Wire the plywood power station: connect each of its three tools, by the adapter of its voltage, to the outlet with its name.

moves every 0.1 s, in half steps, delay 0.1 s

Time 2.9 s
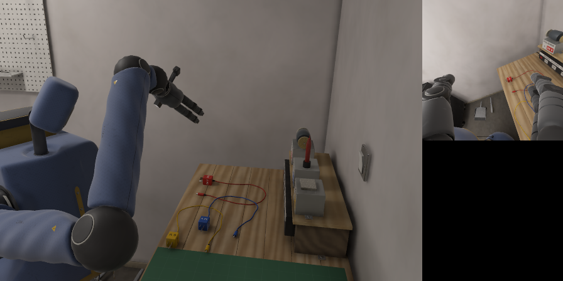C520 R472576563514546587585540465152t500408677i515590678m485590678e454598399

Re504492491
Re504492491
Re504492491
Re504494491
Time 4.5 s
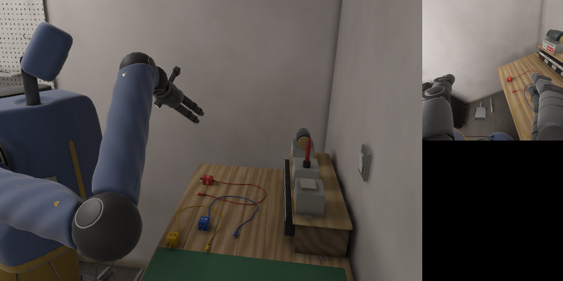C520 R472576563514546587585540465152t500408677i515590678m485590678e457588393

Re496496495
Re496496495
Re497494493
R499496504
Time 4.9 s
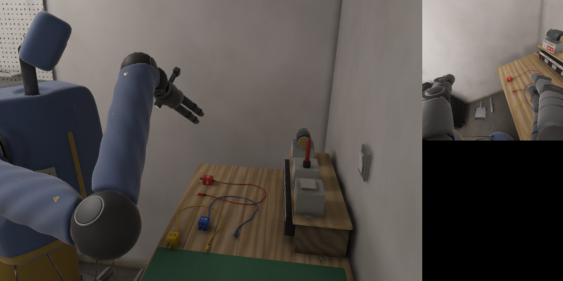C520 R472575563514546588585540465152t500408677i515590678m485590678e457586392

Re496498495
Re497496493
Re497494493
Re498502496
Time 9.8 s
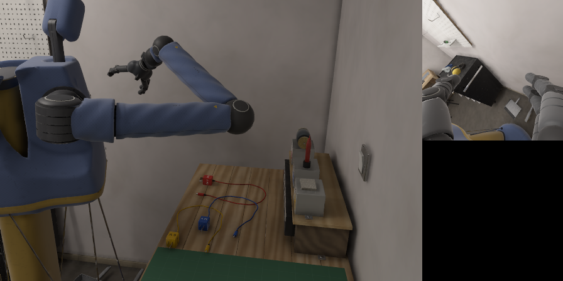C520 R409582679441552562578556528130t500423677i515575678m485575678e525587554

R565542477466518518500t500506500i500488500m500488500
R565544477464518517500t500507500i500488500m500488500
R568544476464518517500t500508500i500488500m500488500
R570546476465518515500t500508500i500488500m500488500
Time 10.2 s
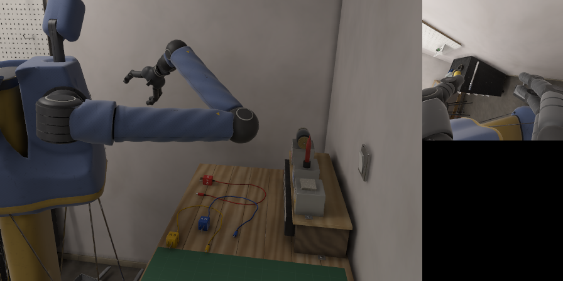C520 R422591674441558556572569504110t500430677i515563678m485563678e526590546

R574546474465518515500t500508500i500488500m500488500
R578548471465520512500t500509500i500488500m500488500
R581552471465522512500t500509500i500488500m500488500
R581554471465522512500t500510500i500495500m500495500e508468440
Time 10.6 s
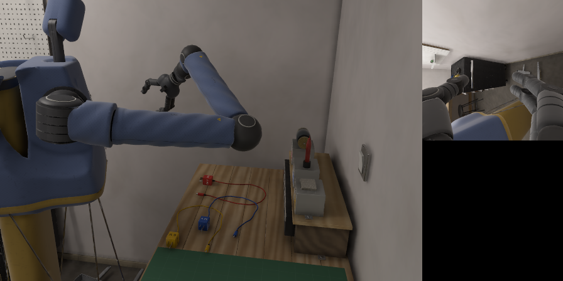C520 R439602667441564548562575476086t500439677i515548678m485548678e528592535

R582552469465522512500t500509500i500495500m500495500e506462439
R582550469466522510500t500511500i500496500m500496500e505472455
R582554469464522509500t500512500e501460457
R584554470465524508500t500508499i500493499m500493499e504448459
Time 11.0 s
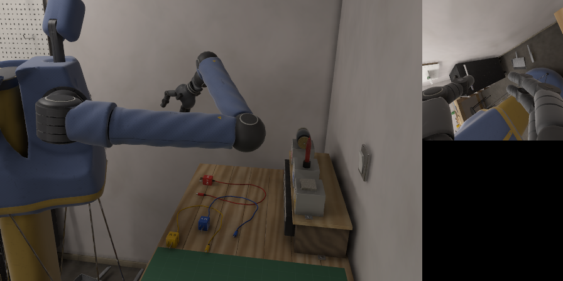C520 R460615659441571540546569444065t500453677i515540678m485540678e529585521

R584550470467526506500t500502500i500499500m500499500e500440461
R582552469465526508500t500505499i500496499m500496499e499452473
R582552469465524508500t500501500i500502500m500502500e500448483
R584554470467524506500t500501500e498450492
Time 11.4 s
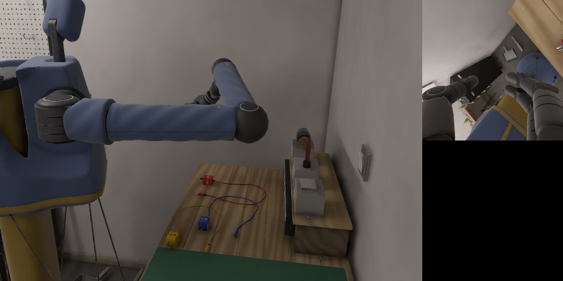C520 R479628651443575532528555421054t500460676i515536677m485536677e529574514

R584550470466526503500e497442498
R582552469466526503500e495444507
R581552471466526503500e495444518
R581550471467526502500e495448525
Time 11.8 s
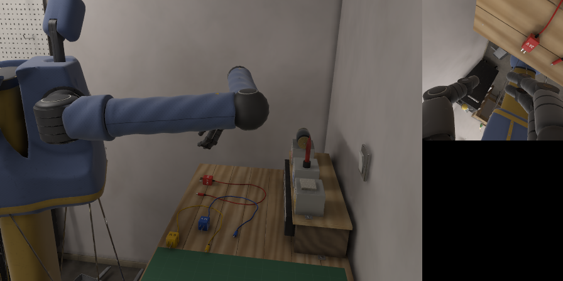C520 R498640644444579523509534406056t500460676i515538678m485538678e528562515

R582552469466528500500e494452533
R579552470466528500500e494458540
R566548475471522499500e495468543
R550542481478518500500e494472540
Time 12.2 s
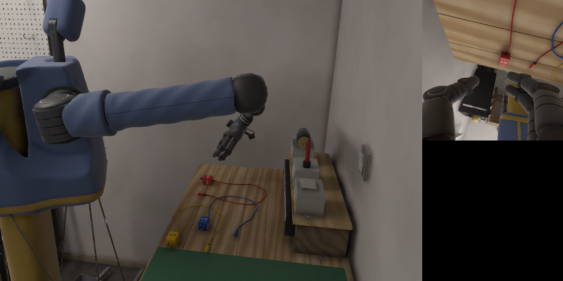C520 R516651637445582515488509401056t500460676i515538678m485538678e527554522

R524538490486512500500e498490528
R499532497492506497500
R489524502
R491512503
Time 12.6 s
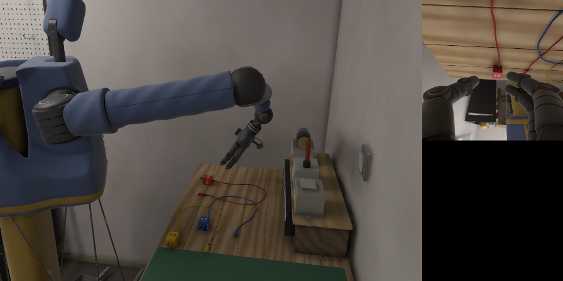C520 R521660635446583511480500402056t500460676i515538678m485538678e527554525

R493504503
hold
hold
hold
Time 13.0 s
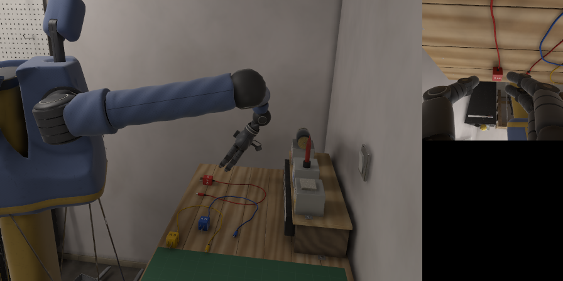C520 R520661635447584511480500402056t500460676i515538678m485538678e527554525

hold
R496496502
R493496503
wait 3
R484510501
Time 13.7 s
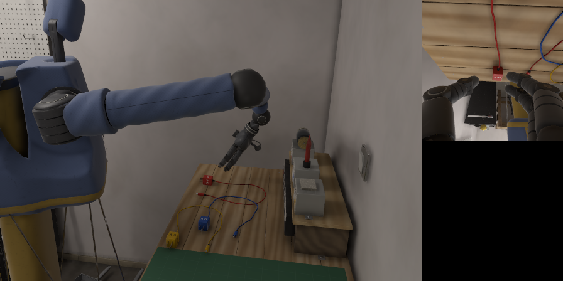C520 R520661635447584511480501402056t500460676i515538678m485538678e527554525

R470524498t500508499i500495500m500495500
R453540494t500503500i500497500m500497500
R443548494499500502500t500508498i500494499m500494499
R445550498t500517496i500486497m500486497
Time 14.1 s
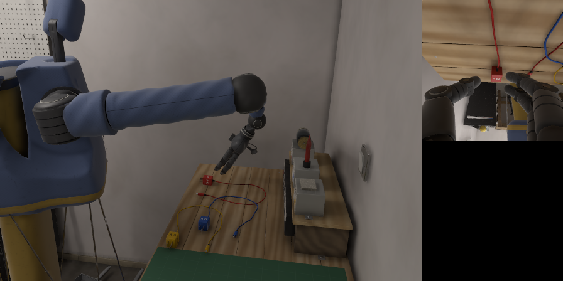C520 R513668634447584511480500402048t500464676i515535678m485535678e528561523

R453548501t500499501i500500501m500500501
R464540502
R473534503
R481522504
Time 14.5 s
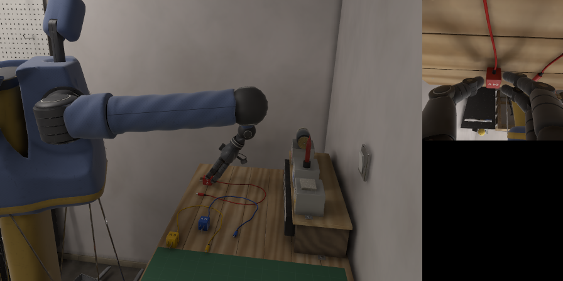C520 R504678634446583510481500402044t500466676i515533678m485533678e529569522

R486514503
Rt500499500i500501500
hold
R496504502t500505500i500496501m500494500
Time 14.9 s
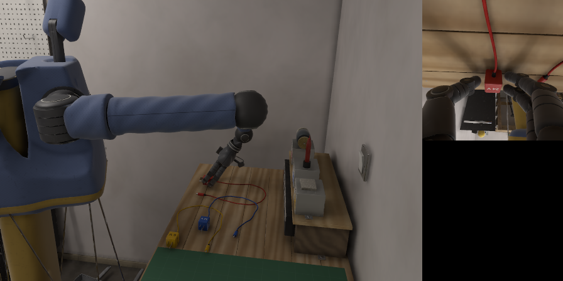C520 R502680634446584510481499402047t500464677i515534677m485534678e529570523

Ri500497501
Rt500505500
Rt500505500i500496501m500494500
Rt500505500m500494500
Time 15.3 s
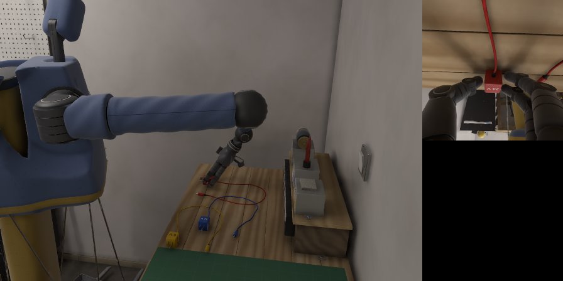C520 R502680634446584510481499402039t500469677i515533678m485529678e529569523

Rt500505500m500494500
Rt500501500i500495500m500499500
Rt500499500
hold
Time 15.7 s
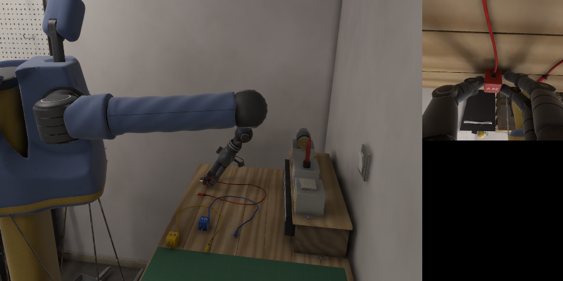C520 R502680634446584509481499402034t500472677i515533678m485526679e529569524

Rm500499499
hold
hold
Rt500513496i500491498m500490497
